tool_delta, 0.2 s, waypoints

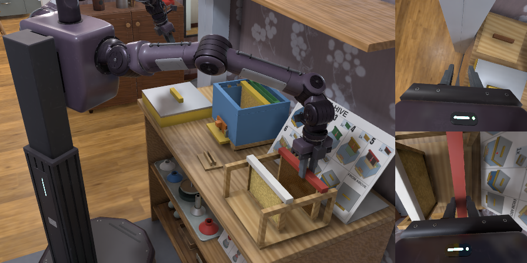R 341 746 967, -1 100 0, 92 1 40, 23. L -118 664 1864, 33 92 23, 57 0 -82, 34. Base. Camera 900, 1 53 85, 100 -1 0

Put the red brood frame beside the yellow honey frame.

R501496440500500500477 L500500500500501500500 B500500500
